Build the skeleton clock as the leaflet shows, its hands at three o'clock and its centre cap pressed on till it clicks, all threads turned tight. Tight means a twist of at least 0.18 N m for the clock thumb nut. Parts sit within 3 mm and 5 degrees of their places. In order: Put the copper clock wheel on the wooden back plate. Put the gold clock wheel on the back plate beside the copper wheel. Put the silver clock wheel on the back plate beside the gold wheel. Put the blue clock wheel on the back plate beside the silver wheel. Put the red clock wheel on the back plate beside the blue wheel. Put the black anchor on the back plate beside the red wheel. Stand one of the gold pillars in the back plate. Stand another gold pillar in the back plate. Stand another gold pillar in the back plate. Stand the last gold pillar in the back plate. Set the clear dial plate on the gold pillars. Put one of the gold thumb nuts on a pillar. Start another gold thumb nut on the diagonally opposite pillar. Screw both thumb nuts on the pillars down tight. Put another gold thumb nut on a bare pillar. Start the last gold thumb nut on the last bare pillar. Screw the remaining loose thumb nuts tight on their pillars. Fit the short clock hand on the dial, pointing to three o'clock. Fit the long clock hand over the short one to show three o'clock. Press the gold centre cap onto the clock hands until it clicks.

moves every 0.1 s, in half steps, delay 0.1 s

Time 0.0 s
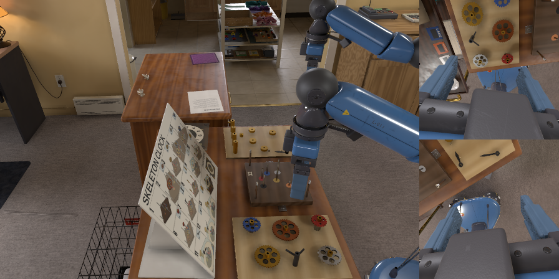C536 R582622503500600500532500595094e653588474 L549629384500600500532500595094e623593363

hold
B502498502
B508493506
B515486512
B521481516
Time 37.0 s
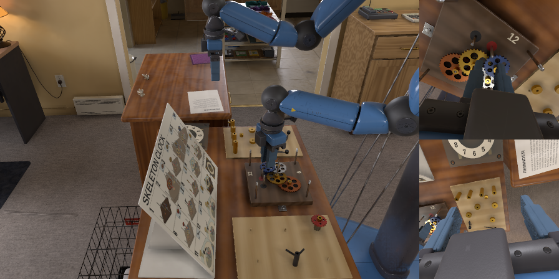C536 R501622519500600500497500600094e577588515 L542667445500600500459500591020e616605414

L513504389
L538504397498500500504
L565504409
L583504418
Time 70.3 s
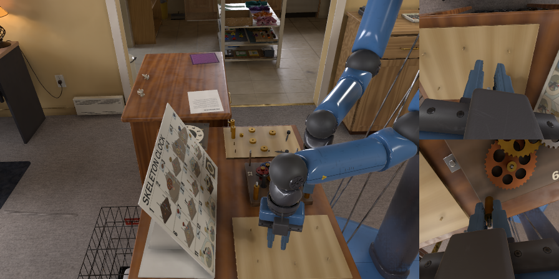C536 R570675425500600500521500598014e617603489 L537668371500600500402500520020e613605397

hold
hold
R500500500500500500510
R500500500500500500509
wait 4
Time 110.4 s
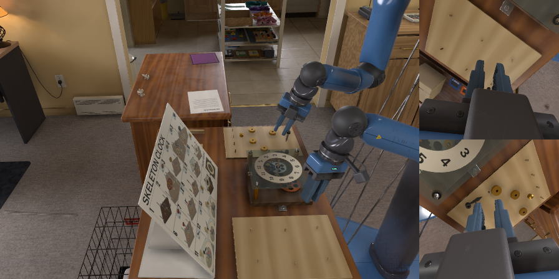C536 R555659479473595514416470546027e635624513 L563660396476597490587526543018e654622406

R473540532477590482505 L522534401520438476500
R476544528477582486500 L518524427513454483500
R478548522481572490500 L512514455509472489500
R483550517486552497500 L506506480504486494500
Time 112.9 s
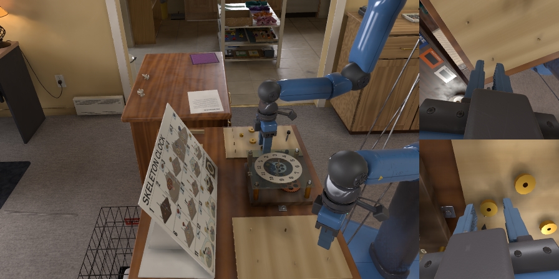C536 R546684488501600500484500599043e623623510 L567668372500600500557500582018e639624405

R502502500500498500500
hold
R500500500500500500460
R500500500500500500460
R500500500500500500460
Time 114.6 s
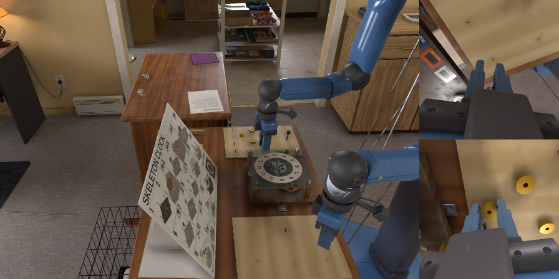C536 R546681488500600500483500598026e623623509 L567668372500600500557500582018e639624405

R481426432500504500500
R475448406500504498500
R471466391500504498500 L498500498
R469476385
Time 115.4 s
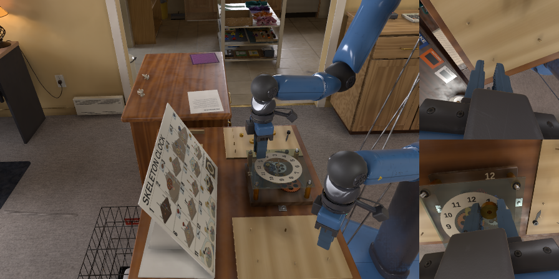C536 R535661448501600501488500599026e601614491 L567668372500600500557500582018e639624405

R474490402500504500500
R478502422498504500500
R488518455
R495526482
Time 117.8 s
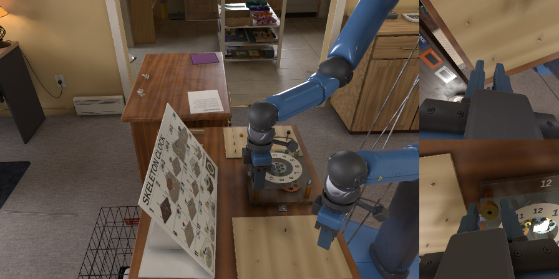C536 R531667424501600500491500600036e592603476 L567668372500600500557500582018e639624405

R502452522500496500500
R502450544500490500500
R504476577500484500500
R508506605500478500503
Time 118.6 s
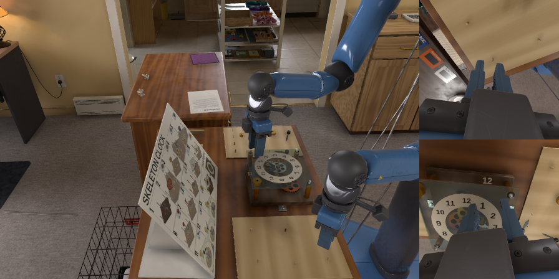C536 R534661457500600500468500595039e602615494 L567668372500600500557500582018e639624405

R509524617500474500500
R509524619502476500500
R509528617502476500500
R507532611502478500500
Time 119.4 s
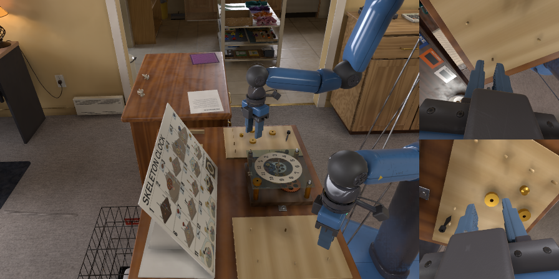C536 R537677500500600500440500580041e616621510 L567668372500600500557500582018e639624405

R500520502
R500506500500500500500
hold
hold
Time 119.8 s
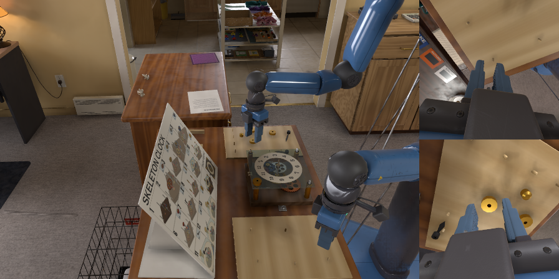C536 R537681501500600500440500580041e616621511 L567668372500600500557500582018e639624405

hold
R500506498500502500500
R500516500500506500500
R498520500500508500500
R498518500500506500500
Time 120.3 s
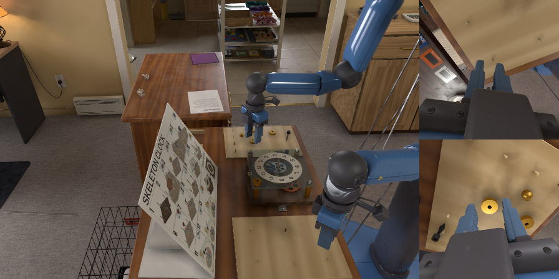C536 R537682501500600500442500581041e616621511 L567668372500600500557500582018e639624405

R500510500500504500500
hold
hold
R502500500500500500460
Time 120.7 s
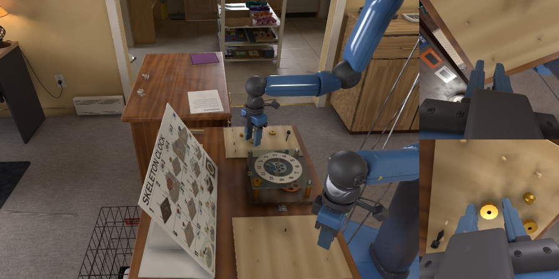C536 R537685501500600500445500583041e616621510 L567668372500600500557500582018e639624405

hold
hold
hold
hold
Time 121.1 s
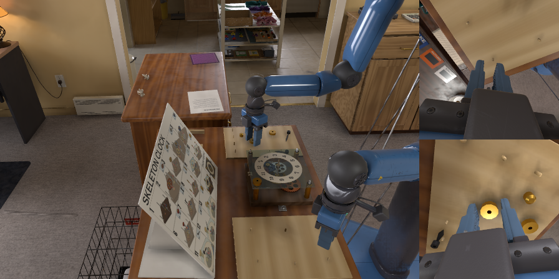C536 R537685501500600500445500583030e616621511 L567668372500600500557500582018e639624405

hold
hold
hold
R500488500 L495498508500486500500
R500476498500496500500 L486496519500466500503
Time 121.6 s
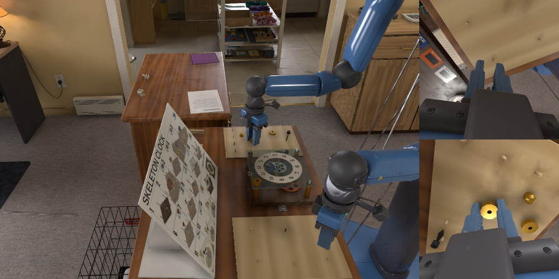C536 R537685501500600500445500583026e616621511 L567668372500600500556500583018e639624405

R509470489500476500500 L475494534500440500500
R520468480500454500500 L468494548500416500505
R530470470500434500500 L466494551500406500500
R537476465500420500500 L464492551502404500506
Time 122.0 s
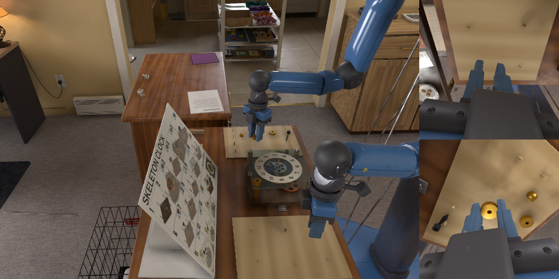C536 R540678497500600500426500567026e618622510 L561667381500600499508501600023e637624405

R537478463500412500500 L462492553502404502500
R539478461500410498500 L461492555500402500500
R539478461500410498500 L461492555502400500503
R539478461498410500500 L461492555502400502500
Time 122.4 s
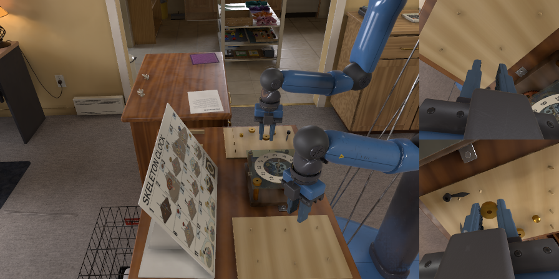C536 R548673489500600501400500505026e624623510 L553665393500600499438501578029e631623404

R537478461498410500500 L463492555500400500500
R539478461500408498500 L464492553502400500500
R539478461500408498500 L462492553502400502505
R539478459500408500500 L461492555500398500500
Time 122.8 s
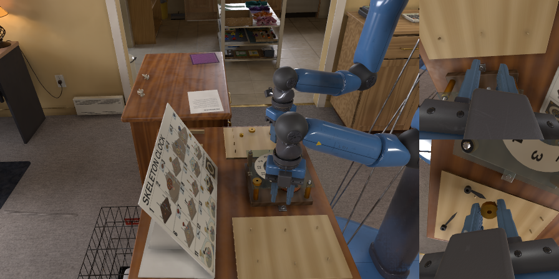C536 R557668480500600501421500439026e629623510 L544664405500600500401500513034e623622405

R541476459498406500500 L461490557502396500503
R541476459498402498500 L459490559502394502500
R541476459500404498500 L461494557500398502500
R535482463500416500500 L468502546500416500500
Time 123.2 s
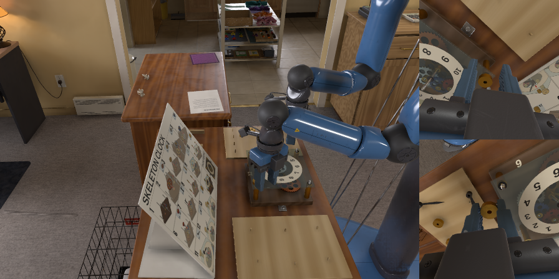C536 R566663471500600500483500401026e632623511 L535662418500600500422500438037e614620408

R528490470498432500500 L478512530502440500500
R518502481498458500500 L489520515502468500500
R509510491500480500500 L498524504
R504508496500492500500 L500514500
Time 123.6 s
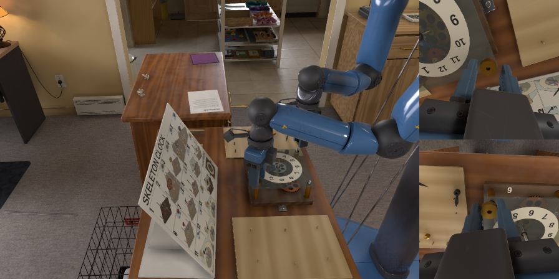C536 R572662465500600500526500403026e633623512 L531665424500600500450500413037e609618410

L500504500500500502500
R500500500
hold
hold
R490506497
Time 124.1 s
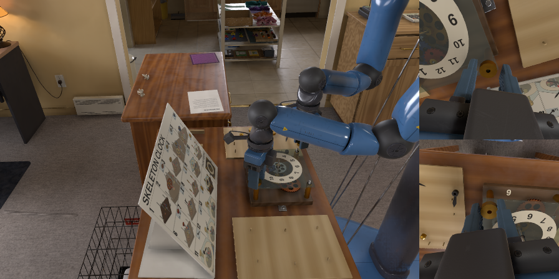C536 R572663465500600500528500404026e634624512 L531667424499600500450500413037e609619410

R482512497
R486512497
R494512498
R500514500
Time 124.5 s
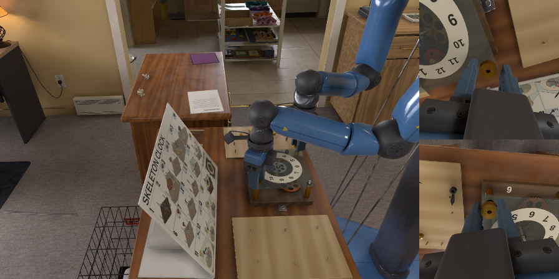C536 R569665464500600500528500404026e632623511 L531667424499600500450500413037e609619410

R500514500
hold
R500502502
L500500500
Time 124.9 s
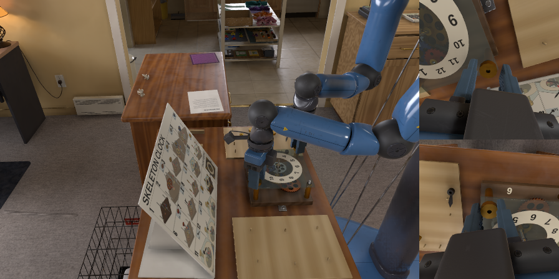C536 R569667464500600500528500404026e632623511 L531666424499600500450500413037e609619410

hold
hold
hold
L502502500500500500463
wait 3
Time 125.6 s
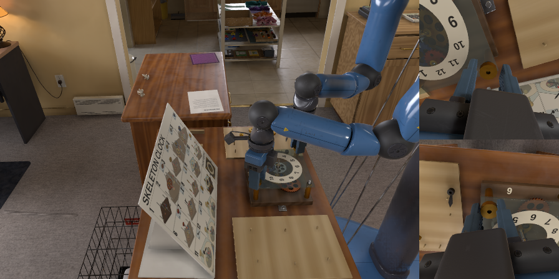C536 R569667464500600500528500404025e632623511 L531667424499600500450500413037e610619410

hold
L498500500
R500502502500508500500 L498500500500508500500
R500502502500548500500 L498500500500548500500
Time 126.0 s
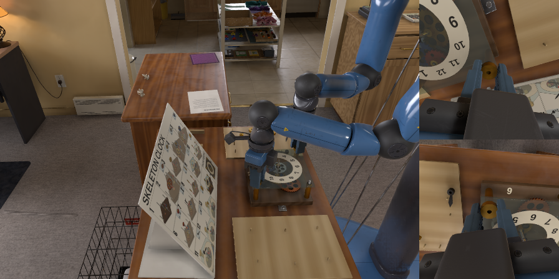C536 R569667464500600500528500404025e632623511 L531667424500600500450500413024e610619410

R500502502500592500500 L498500500500592500500
R500502502500610500500 L498500500500610500500
R500502502500614500500 L498500500500612500500
R502502502500614500500 L498500500500612500500
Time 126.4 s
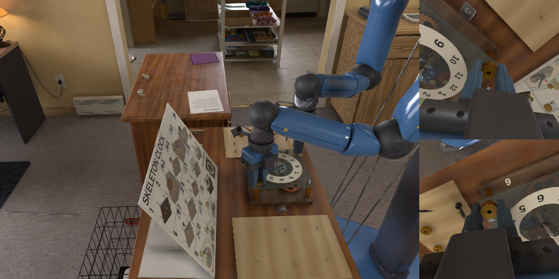C536 R569667464500600500471500404025e632623511 L531667424500600500411500455024e609619410

R502502502500614500500 L498500500500612500500
R502502502500614500500 L500500500500614500500
R502502500500614500500 L500500500500614500500
R502502500500614500500 L500500500500612500500
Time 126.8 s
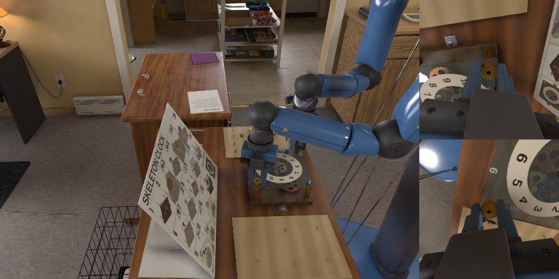C536 R569667464500600500408500461025e632623511 L531667424500600501408500540024e609619410

R500502500500614500500 L500500500500612500500
R500502500500614500500 L500500500500614500500
R500502500500614500500 L500500500500614500500
R500502500500614500500 L500500500500612500500
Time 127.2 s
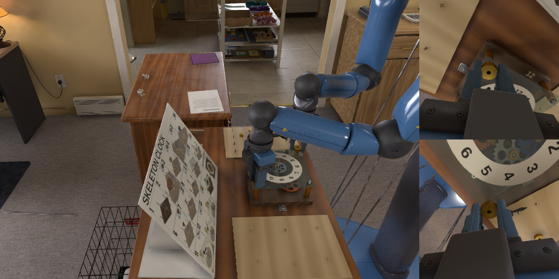C536 R569667464500600500411500545025e632623511 L531667424500600500471500596024e609619410

R500502500500612500500 L500500500500612500500
R500502500500612500500 L500500500500614500500
R500502500500614500500 L500500500500614500500
R500502500502614500500 L500500500500614500500
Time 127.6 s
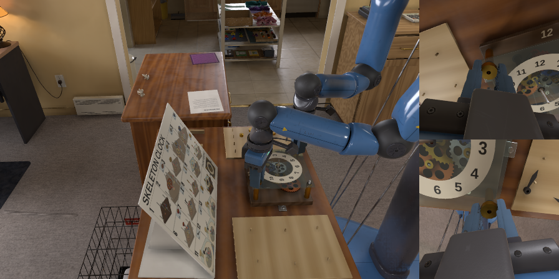C536 R569667464500600500477500597025e632623511 L531667424500600500555500584024e609619410

R500502500502614500500 L500500500500612500500
R498502500500614500500 L500500498500612500500
R498502500500614500500 L500500498500614500500
R498502500500614500500 L500500498500614500500
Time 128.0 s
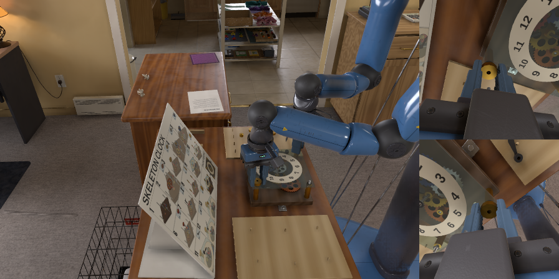C536 R569667464500600500560500580025e632623511 L531667424500600500599500512024e609619410

R498502500502614500500 L498500498500612500500
R498502502502614500500 L498500500500612500500
R498502502500614500500 L498500500500614500500
R498502502500614500500 L498500500500614500500
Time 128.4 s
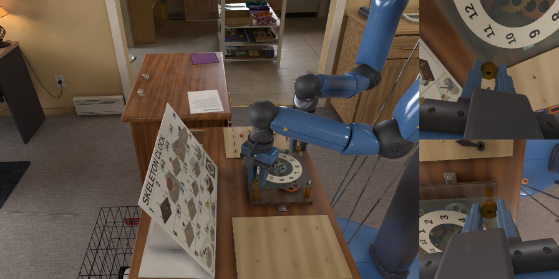C536 R569667464500600500600500505025e632623511 L531667424500600500573500432024e609619410

R500502502500604500500 L498500500500604500500
R500502502500564500500 L498500500500564500500
R500502502502522500500 L498500500500522500500
hold
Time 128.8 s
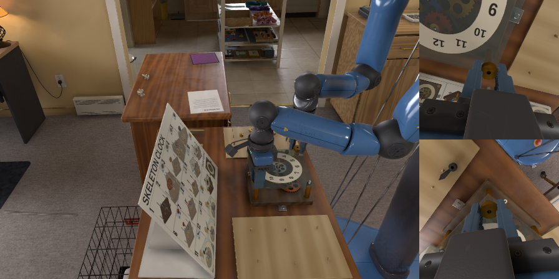C536 R569667464500600500579500439025e632623511 L532667424500600500511500401024e610619410

R500502502500500500500
R500502502500500500510 L498500500500500500511
hold
hold
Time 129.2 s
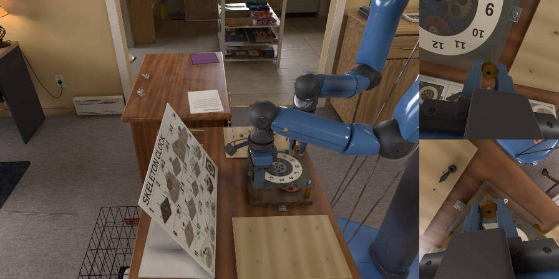C536 R569667464500600500578500437025e632623511 L532667424500600500508500400024e610619410

hold
hold
hold
R500500498500492500500 L502500500500492500500
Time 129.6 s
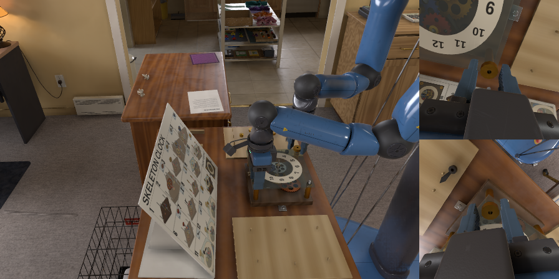C536 R569667464500600500578500437035e632623511 L531667424500600500508500400035e609619410

R500500498500452500500 L502500500500452500500
R500500500500410500500 L500500500500410500500
R500498500500394500500 L500500500500394500500
R500498500500392500500 L500498500500392500500
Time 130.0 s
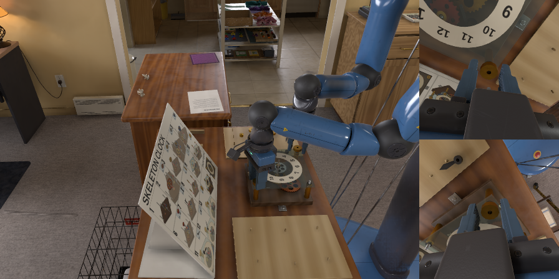C536 R569668464500600500595500469035e632623511 L531667424500600500543500410035e609619410

R500500500500392500500 L500498500500392500500
R502500500500390500500 L500500500500390500500
R502500500500390500500 L500500500500390500500
R500498500500390500500 L500500500500390500500
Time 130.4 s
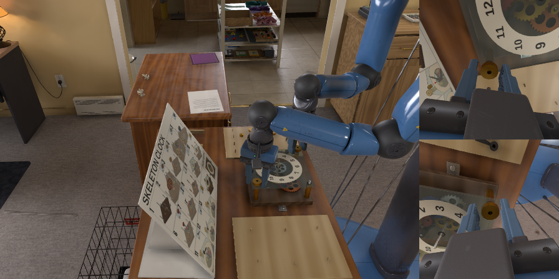C536 R569667464500600500587500550035e632623511 L531667424500600500596500472035e609619410

R500498500500390498500 L500500500500390500500
R500500500500390498500 L500500500500390500500
R500500500500392500500 L500498500500392500500
R500500500500392500500 L502498500500392500500
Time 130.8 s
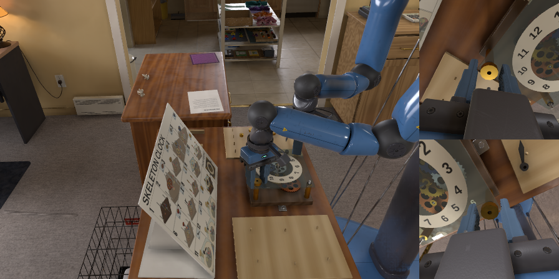C536 R569667464501600500520500598035e632623511 L531667424500600500584500554035e609619410

R500500500500390500500 L502500500500390500500
R500498500500390500500 L500500500500390500500
R502498502500390500500 L500500500500390500500
R502500500500390500500 L500500500500390500500
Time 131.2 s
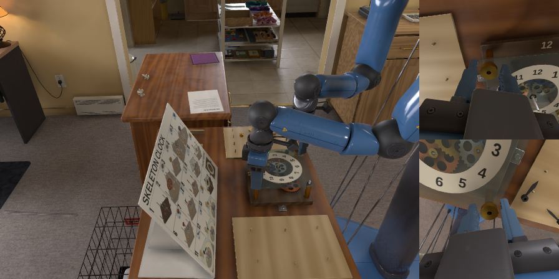C536 R569667464500600500440500580035e632623511 L531667424500600500516500599035e609619410

R500500500500390500500 L500500500500390500500
R500500500500392500500 L500498500500392502500
R500498500500392500500 L500498500500390502500
R500498500500390500500 L502500500500390500500
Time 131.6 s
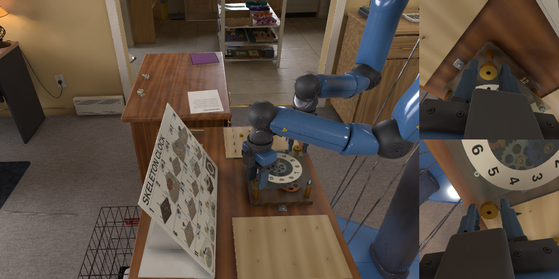C536 R569667464500600500400500508035e632623511 L531667424500600500437500578035e609619410

R500500500500390500500 L500500500500390500500
R500500500500390500500 L500500500500392500500
R500500500500390500500 L500500500500392500500
R500500500500390500500 L500500500500390500500
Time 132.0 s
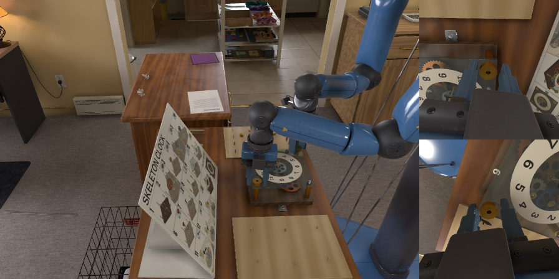C536 R569667464500600500428500431035e632623511 L531667424500600500400500504035e609619410

R502498500500392500500 L500498500500390500500
R502498500500400500465 L502498500500398500465
R500500500500436500500 L500500500500436502500
L500500500
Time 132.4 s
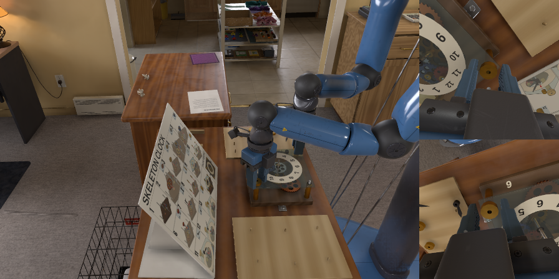C536 R569667464500600500501500400035e632623511 L531667424500600500429500430035e609619410

L500500500500498500500
R500500500500500500500
hold
R500500500500508500500 L500500500500508500500
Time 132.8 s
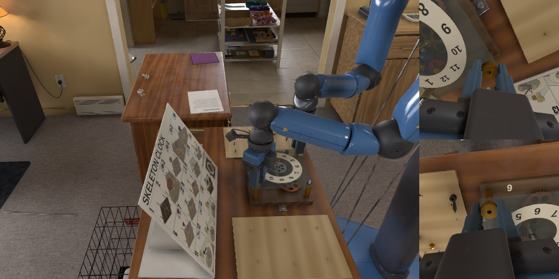C536 R569667464500600500511500401025e632623511 L531667424500600500436500423024e609619410

R500500500500548500500 L500500500500546500500
R500500500500588500500 L500500500500588500500
R500500500500606500500 L500500500500606500500
R500500500500610500500 L500500500500610500500
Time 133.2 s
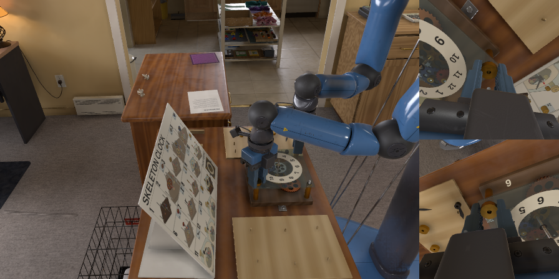C536 R569667464500600500476500403025e632623511 L531667424500600500413500450024e609619410

R500500500500610500500 L500500498500610500500
R500500500500608500500 L500500498500610500500
R500500500500610500500 L500500500500610500500
R500500500500610500500 L500500500500610500500
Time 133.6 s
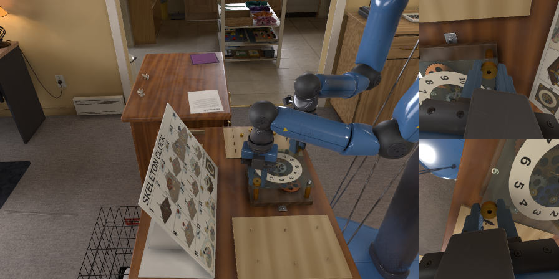C536 R569667464500600500411500454025e632623511 L531667424500600500405500532024e610619410

R500500500500608500500 L500500500500608500500
R500500500500610500500 L500500500500608500500
R500500500500610500500 L500500500500610500500
R500500500500610500500 L500500500500610500500
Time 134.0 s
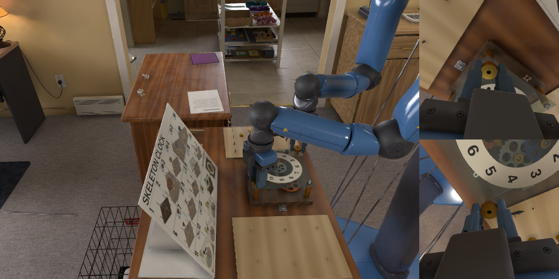C536 R569667464500600500407500536025e632623511 L531667424500600500461500592024e610619410

R500500500500610500500 L500500500500610500500
R498500500500608500500 L500500500500610500500
R498500500500610500500 L500500500500610500500
R498500500502610500500 L500500500500610500500
